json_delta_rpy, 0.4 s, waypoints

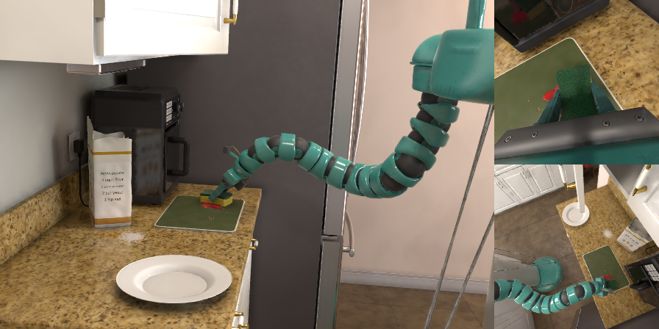R 759 -336 32, 64 -15 -76, -22 -97 0, 52. Camera 370 1427 545, 16 -96 -22, -98 -17 5

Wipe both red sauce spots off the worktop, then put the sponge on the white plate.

{"arm": {"position": {"x": 4.4, "y": 20.7, "z": -6.9}, "rotation": {"roll": -0.1, "pitch": -0.2, "yaw": 0.0}, "grip": 0.46}}
